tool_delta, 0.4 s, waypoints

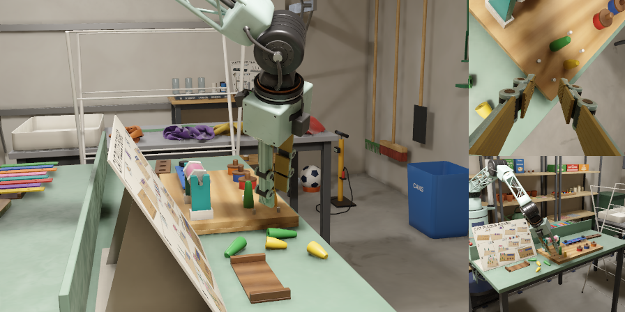R 77 301 1116, 0 88 47, 59 -38 71, 44. Base. Camera 396, 0 20 98, 100 2 0

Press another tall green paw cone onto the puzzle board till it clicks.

R488483475532487443500 B500500500
